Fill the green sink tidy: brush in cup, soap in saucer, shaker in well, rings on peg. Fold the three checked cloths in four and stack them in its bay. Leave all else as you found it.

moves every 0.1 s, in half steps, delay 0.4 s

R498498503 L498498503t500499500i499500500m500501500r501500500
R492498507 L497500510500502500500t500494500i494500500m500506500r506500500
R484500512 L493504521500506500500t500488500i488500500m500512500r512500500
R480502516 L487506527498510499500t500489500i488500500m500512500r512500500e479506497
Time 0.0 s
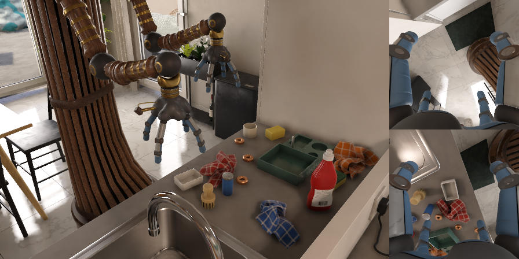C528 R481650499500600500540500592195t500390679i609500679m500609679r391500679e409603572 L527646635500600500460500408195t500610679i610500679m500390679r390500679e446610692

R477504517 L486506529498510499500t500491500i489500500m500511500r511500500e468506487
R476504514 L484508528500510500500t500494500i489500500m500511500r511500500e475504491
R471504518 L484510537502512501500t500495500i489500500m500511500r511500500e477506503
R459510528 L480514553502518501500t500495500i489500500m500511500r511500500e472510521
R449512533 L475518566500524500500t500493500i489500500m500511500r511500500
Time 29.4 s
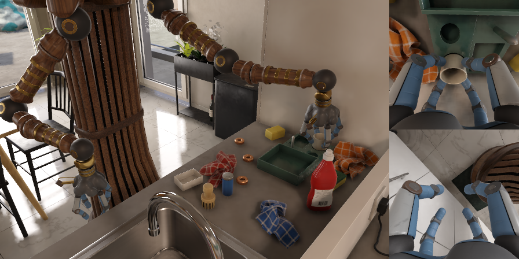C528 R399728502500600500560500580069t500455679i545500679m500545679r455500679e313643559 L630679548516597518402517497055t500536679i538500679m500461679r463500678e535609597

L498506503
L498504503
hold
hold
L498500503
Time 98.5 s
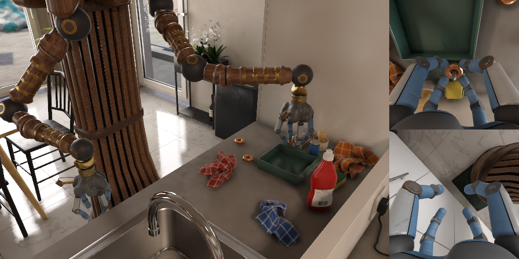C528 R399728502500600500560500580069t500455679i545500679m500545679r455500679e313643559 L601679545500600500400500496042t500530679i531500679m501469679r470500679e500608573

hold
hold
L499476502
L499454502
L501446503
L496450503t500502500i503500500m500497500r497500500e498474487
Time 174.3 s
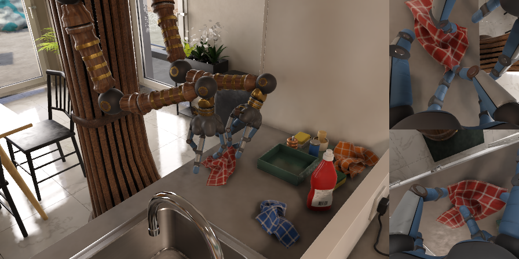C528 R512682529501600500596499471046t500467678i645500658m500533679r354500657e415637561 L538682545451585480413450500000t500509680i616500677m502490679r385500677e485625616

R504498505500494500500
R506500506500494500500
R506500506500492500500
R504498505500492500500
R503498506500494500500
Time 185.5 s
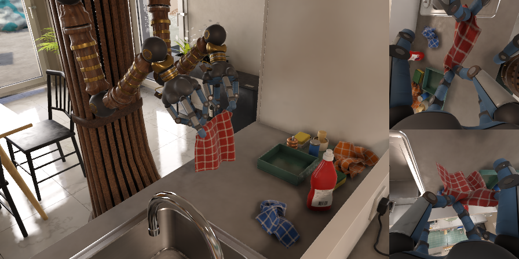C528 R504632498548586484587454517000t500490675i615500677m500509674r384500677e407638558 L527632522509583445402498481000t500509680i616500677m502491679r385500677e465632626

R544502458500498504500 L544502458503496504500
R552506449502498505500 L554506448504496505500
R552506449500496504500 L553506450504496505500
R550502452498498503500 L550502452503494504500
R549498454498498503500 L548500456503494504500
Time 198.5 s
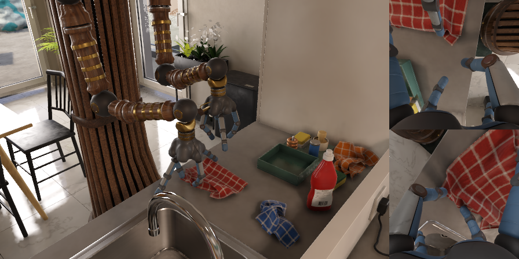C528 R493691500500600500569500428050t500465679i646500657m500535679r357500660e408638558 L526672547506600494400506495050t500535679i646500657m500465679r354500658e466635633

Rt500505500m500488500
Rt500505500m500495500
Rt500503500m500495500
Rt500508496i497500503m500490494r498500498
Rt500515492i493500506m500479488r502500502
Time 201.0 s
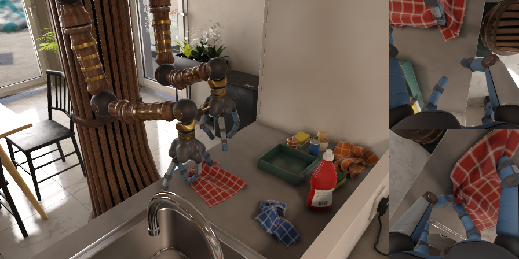C528 R493691499500600500569500428000t500490676i619500676m500509675r383500676e408638558 L526672547506600494400506495050t500535679i646500657m500465679r354500658e466635633

R500496504 L500502500
R499488502r501500500 L503512479501500503500
R497482501 L506522457504500505500
R498478499 L508528449506500506500
R498478499 L507528447504500505500
R497478501 L508526449503500504500
R496478503500498500500 L507526454503500504500
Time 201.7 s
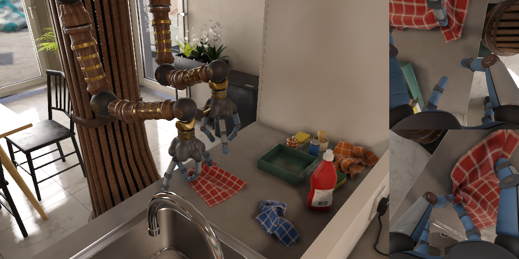C528 R493689500500600500569500428000t500490676i616500677m500509675r385500677e408638558 L527674543505600495400505495050t500535679i646500657m500465679r354500658e466634630

R496486503500486500500 L503526474
R495494502500474500500 L500528496
R493498501500470500500 L500528504
R493498501500472500500 L500526504
R496498503499482502500 L500518504
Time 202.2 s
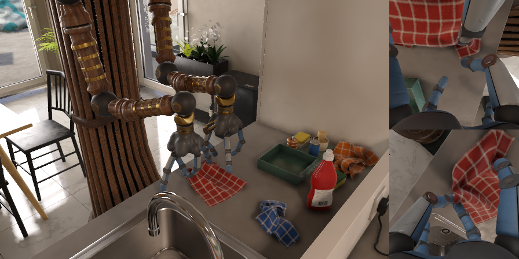C528 R492684499501600500571499429000t500490676i616500677m500509675r385500677e409638558 L529682529500600501400500496050t500535679i646500657m500465679r354500658e469627614

L498510503
R499498502500500500500 L498506503
L500506504
L501506503
L499504502
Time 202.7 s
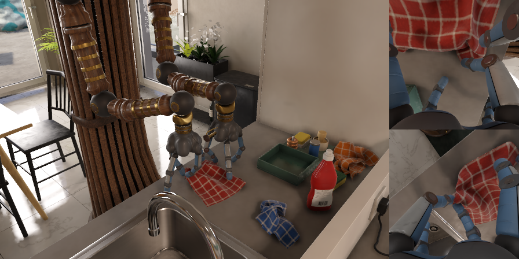C528 R491683498500600500585500447000t500490676i616500677m500509675r385500677e408638558 L529689529500600500400500495050t500535679i646500657m500465679r354500658e469627615

hold
R501500503
hold
L501502503500500500500
hold
L500500504
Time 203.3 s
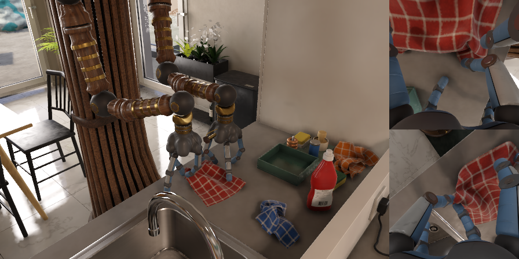C528 R491683498500600500584500446000t500490676i616500677m500509675r385500677e408638558 L529691529500600500400500495049t500534679i646500657m500465679r354500658e469627615

R496498503 L499500511
R493498501 L497500517
R493498501 L495500520
R494500499 L495500522
R494500499 L497502521t500501501
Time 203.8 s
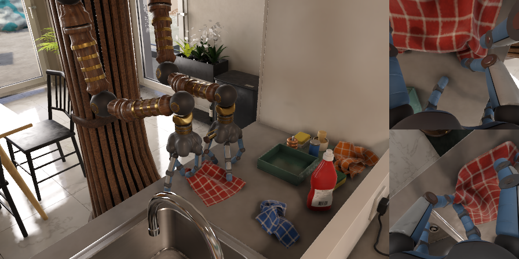C528 R491684498500600500584500446000t500490676i616500677m500509675r385500677e408638557 L529691529500600500400500496049t500534679i646500657m500465679r354500658e469627615

R494498499 L498502520
R494498499 L495500520t500502501
R494500499 L495500520
R493500501 L497502521
R493498501 L497502521t500502500
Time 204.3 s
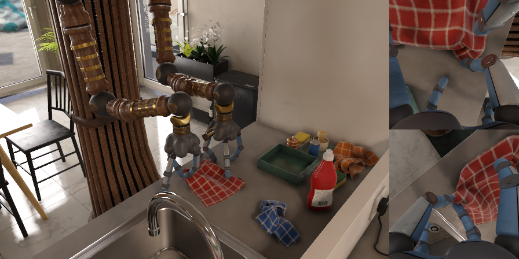C528 R489684497500600500584500446000t500490676i616500677m500509675r385500677e407638558 L528691534500600500400500495049t500534679i646500657m500465679r354500658e469629619

R495498502 L495502520
R496500500 L495502520
R494500499 L495500520t500502501
R493500501 L496500519
hold
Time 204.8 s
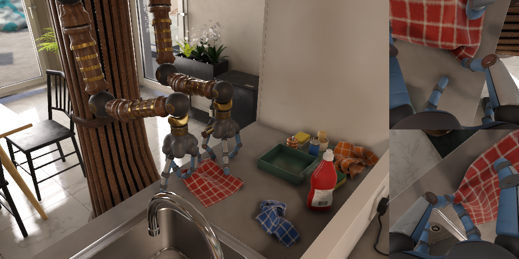C528 R487684497500600500584500446000t500490676i616500677m500509675r385500677e406638558 L527691539500600500400500495050t500535679i646500657m500465679r354500658e468631624

R499498502
hold
Lt500501501
hold
L500500504
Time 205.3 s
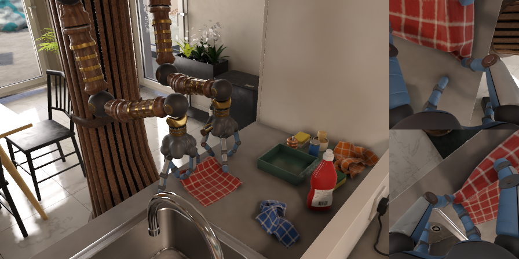C528 R486684496500600500584500446000t500490676i616500677m500509675r385500677e406638558 L526691542500600500400500495050t500535679i646500657m500465679r354500658e467633628

L500490504
L498480503
L499476502t500499500
L499476502500498500500t500496499m500503500
R500498504500502500500 L498484499500486500500t500494498i499500501m500506498r501500501
R500500504500506500500 L495492497500472500500t500497499i500501500m500502500r500500499e490494485
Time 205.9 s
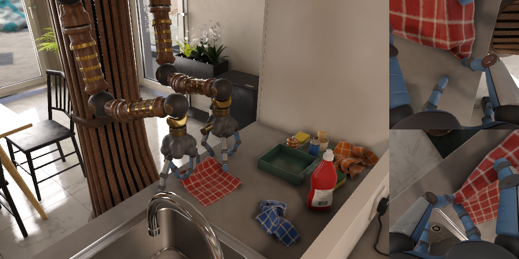C528 R486684496500600500584500446000t500490676i616500677m500509675r385500677e406638558 L527689543500600500400500495051t500536680i646500657m500465679r354500658e467633628

R501500503500508500500 L493496496500466500500t500495498i499500501m500506497r501500501
R501498503500506500500 L493496496500464500500t500500501i501500500m500499501r499500499
R500498504500506500500 L495496497500464500500t500501501
R502498505498506499500 L494498499500466500500
R502498505498506499500 L494498499500466500500
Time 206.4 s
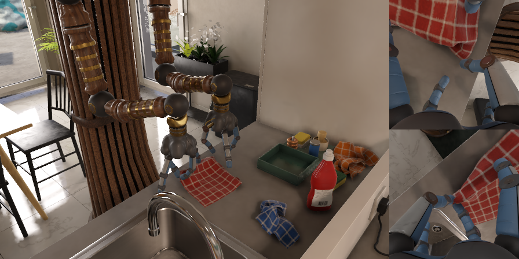C528 R486684496500600500583500444000t500490676i616500677m500509675r385500677e406638558 L526685542500600500402500481043t500531678i646500658m500469678r355500658e466632626

R500500504500508500500 L494496499500464500500
R501500503500508500500 L493496496500466500500r497500497
R501498503500506500500 L493498496500466500500
R500498504500506500500 L495498497500464500500
R500500504500506500500 L495496497500466500500
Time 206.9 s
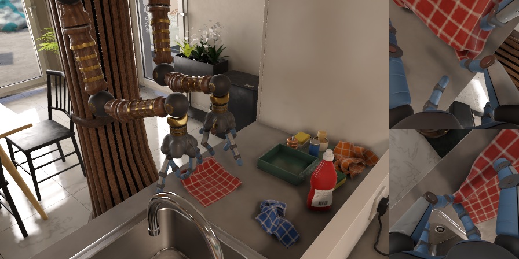C528 R487684497501600500579499439000t500490676i616500677m500509675r385500677e406638559 L524685540500600500414500448043t500532679i645500658m500469679r356500660e464632624

R500500504500506500500 L493496496500466500500
R501498503500506500500 L494496499498466499500
R501498503500508500500 L494496499498466499500
R502498505500508500500 L494496499500466500500
R502498505500506500500 L495496497500466500500
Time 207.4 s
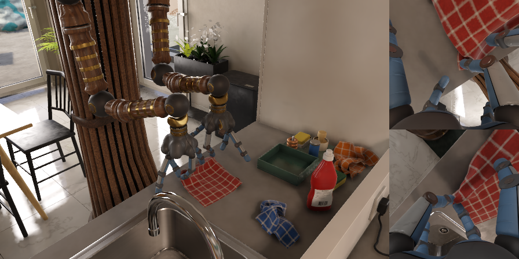C528 R487685497500600500575500434000t500490676i616500677m500509675r385500677e406638559 L522684539500600500437500422043t500532679i645500658m500469679r356500660e463631622

R501498503500506500500 L493498496500466500500
R501500503500506500500 L493498496500464500500
R500500504498506499500 L495496497500464500500e486492483
R502498505498506499500 L495496497500466500500
R502498505500508500500 L492496498500466500500
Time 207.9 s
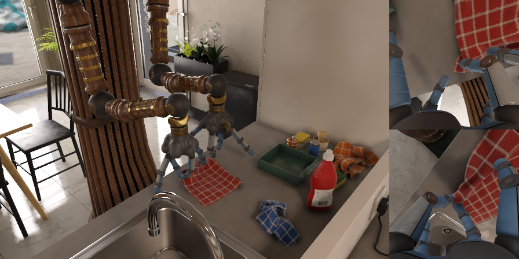C528 R487685497500600500570500429000t500490676i616500677m500509675r385500677e406638559 L521683537500600500467500406043t500532679i645500658m500469679r356500660e460630621

R500498504500508500500 L494496499500466500500
R500498504500506500500 L495496497500468500500
L497498498500482500500
L497498501
L500498504501500498500
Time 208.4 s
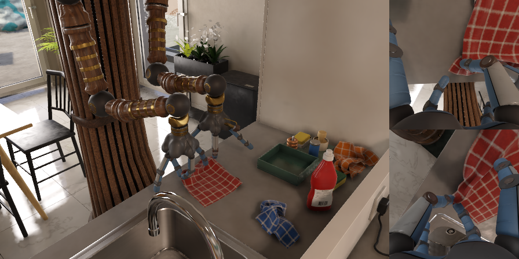C528 R488685498501600500565500424000t500490676i616500677m500509675r385500677e406638559 L519683535499600500504500400043t500532679i645500658m500469679r356500660e457629618

hold
L499498502
hold
hold
L500510500
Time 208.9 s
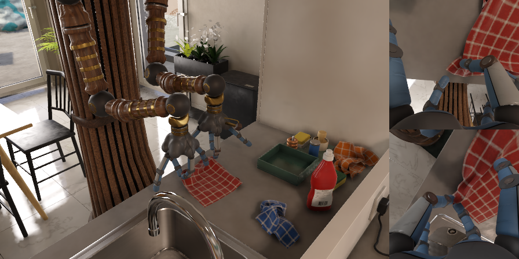C528 R488685498500600500564500423000t500490676i616500677m500509675r385500677e406638559 L519683535500600501513501401043t500532679i645500658m500469679r356500660e456628617

L497522496
L496524495
L497522496
L498516499
L499508502
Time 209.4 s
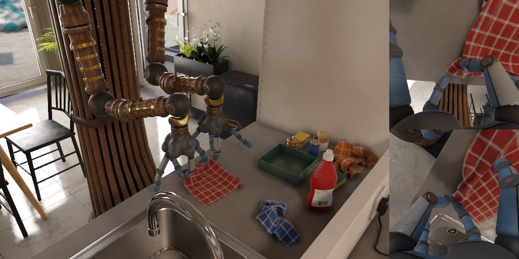C528 R488685498500600500564500423000t500490676i616500677m500509675r385500677e406638559 L519685534500600501513501401043t500532679i645500658m500469679r356500660e456628616

L501506503
L501506503
L501506503
L498506503
hold
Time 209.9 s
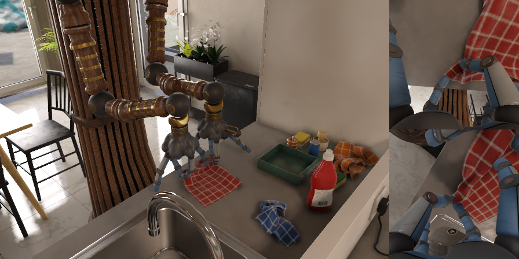C528 R488685498500600500564500423000t500490676i616500677m500509675r385500677e406638559 L518689533500600501513501401043t500532679i645500658m500469679r356500660e456628616

L500502504t500501500
hold
hold
Lt500499501m500503500r498500498
Lt500493501m500508500
Lt500489501m500512500
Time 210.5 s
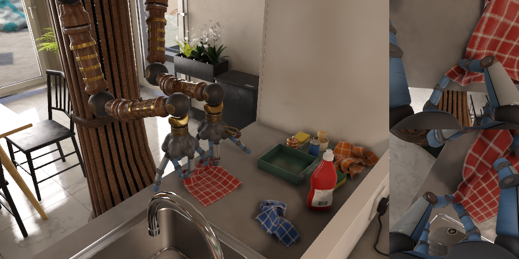C528 R488685498500600500564500423000t500490676i616500677m500509675r385500677e406638559 L518690533500600500513500401043t500531678i645500658m500469679r356500660e456628617

Lt500488500m500512500
Lt500493497i499500500m500511495r498500498
Lt500486492i496500504m500522487r502500501
Lt500482490i492500506m500527483r506500504
Lt500485492i492500506r507500505
Li492500506m500516490r505500504
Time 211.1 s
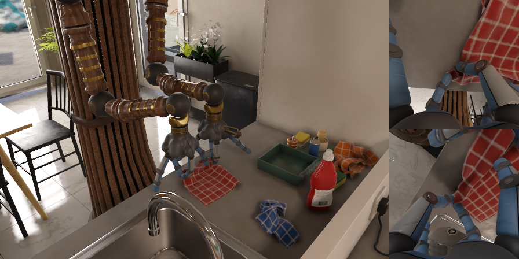C528 R488685498500600500564500423000t500490676i616500677m500509675r385500677e406638559 L518690533500600500513500401019t500518679i645500658m500480679r357500661e456628617

Lt500489493i492500505r502500501
Lt500491494i492500505m500514491
Lt500492495i492500505m500512493r501500500
Lt500493496i492500505m500511494r505500503
Lt500491495i492500504m500513492r507500504
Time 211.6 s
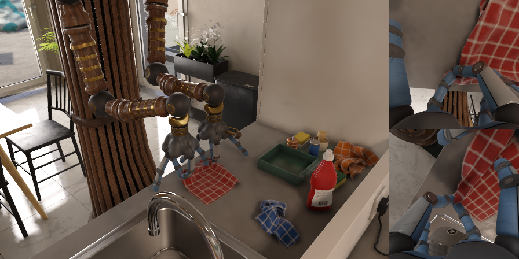C528 R488685498500600500564500423000t500490676i616500677m500509675r385500677e406638559 L518691533500600501513501401000t500511675i634500667m500492673r370500671e456628617

Lt500488492i495500502m500516489r507500504
Lt500487492i497500501m500517488
Li496500502r504500502
Li496500502
Lr503500501
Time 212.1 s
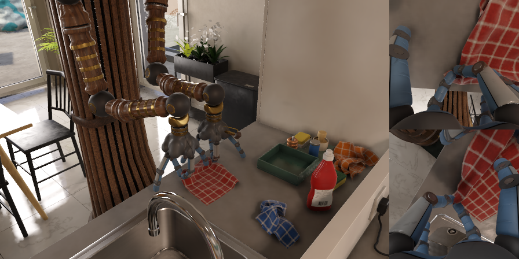C528 R488685498500600500564500423000t500490676i616500677m500509675r385500677e406638559 L518691533500600501513501401000t500512675i621500675m500493673r375500673e456628617

Lr503500501
L499498502r503500501
L499492502r503500501
L499484502
L499482502
L500482504
L503478511
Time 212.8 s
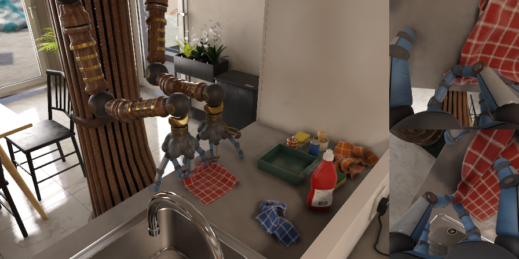C528 R488685498500600500564500423000t500490676i616500677m500509675r385500677e406638559 L518690533500600501513501401000t500511675i616500677m500493673r383500676e456628617

L506476517
L505484512
hold
L499498502
hold
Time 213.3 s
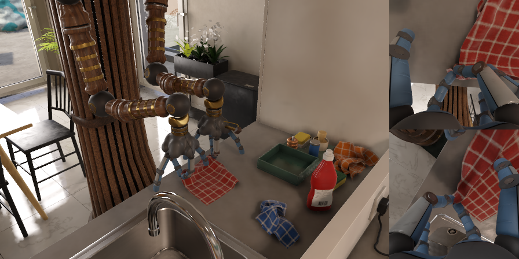C528 R488685498500600500564500423000t500490676i616500677m500509675r385500677e406638559 L519685534500600500513500401000t500511675i616500677m500493673r384500677e456628617

hold
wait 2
R501478498496502495500 L504478500494498494500
R503456495490502490500 L509458496490498490500
R503448495489502487500 L508452493488498489500
R505450496491502488500 L510454494490498490500
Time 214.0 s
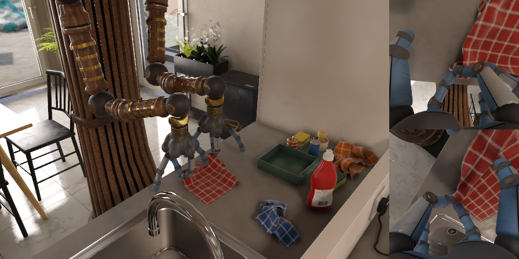C528 R488685498500600500564500423000t500490676i616500677m500509675r385500677e406638559 L519684535500600501513501401000t500511675i616500677m500493673r384500677e456628617

R507452492490502490500 L512454495490498490500
R505452491488502489500 L510454494488498489500
R504450493489502487500 L508454493488498489500
R502450497491502488500 L507452495490498490500
R499450502490502490500 L504450500491498488500
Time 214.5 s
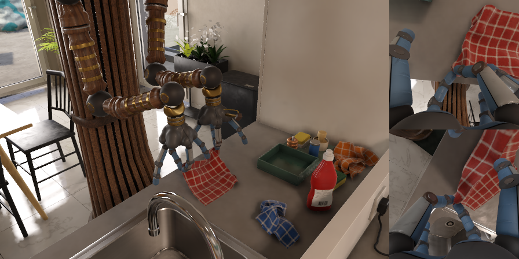C528 R489673496510599492562487422000t500490676i616500677m500509675r385500677e403639560 L522673533509599492514490401000t500511675i616500677m500493673r384500677e455630620

R497450505490502490500 L500450504491500488500
R494448506490500490500 L496450507490500490500
R494448506490500490500 L495450509490500490500
R494448506490500490500 L495448509490500490500
R494450506490500490500 L496450507490500490500e490502506
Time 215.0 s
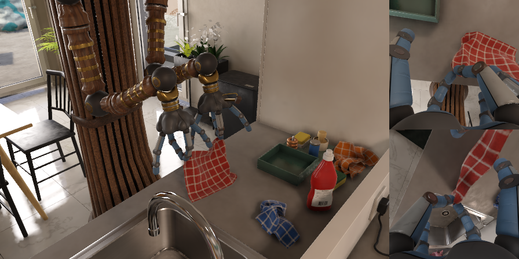C528 R490659494521596482558473423000t500490676i616500677m500509675r385500677e401639562 L524659530520596482514479403000t500511675i616500677m500493673r384500677e454631623

R494450506490500490500 L496450507491500491500e491502504
R494448506490500490500 L496448507492500489500e497502505
R496448507490500490500 L496448507491500488500e498502508
R496452507491500491500 L496454507491500491500
R497470505494500494500 L499472506494500494500
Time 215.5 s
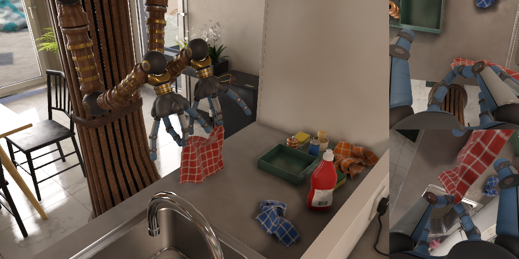C528 R489645494530591473555460427000t500490676i616500677m500509675r385500677e398640564 L524645532530591472511468406000t500511675i616500677m500493673r384500677e453633627

hold
hold
hold
L498498503
hold
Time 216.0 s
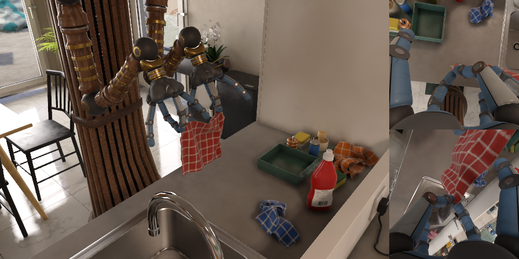C528 R488634495537586466551450430000t500490676i616500677m500509675r385500677e397640565 L523634532537587466508461409000t500511675i616500677m500493673r384500677e453633629

hold
hold
hold
hold
hold
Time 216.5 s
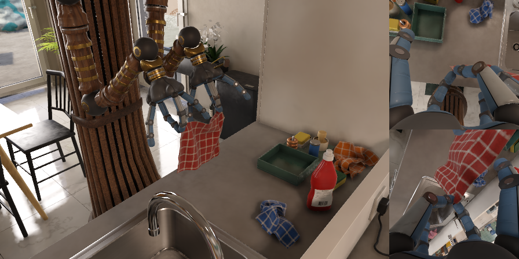C528 R488634494537586466551450430000t500490676i616500677m500509675r385500677e397640565 L523634532537587466508461408000t500511675i616500677m500493673r384500677e453633629

hold
hold
hold
hold
hold
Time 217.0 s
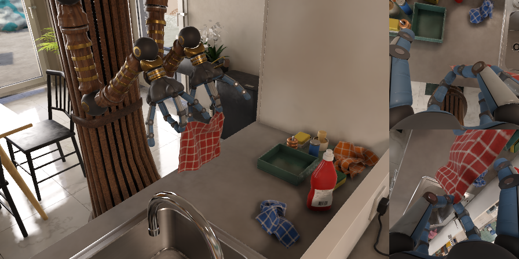C528 R488634494537586466551450430000t500490676i616500677m500509675r385500677e397640565 L523634532537587466508461408000t500511675i616500677m500493673r384500677e453633629

hold
hold
hold
hold
hold
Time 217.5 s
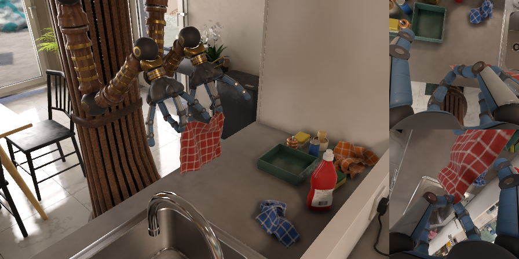C528 R488634495537586466551450430000t500490676i616500677m500509675r385500677e397640565 L523634532537587466508461408000t500511675i616500677m500493673r384500677e453633629

hold
hold
hold
hold
hold
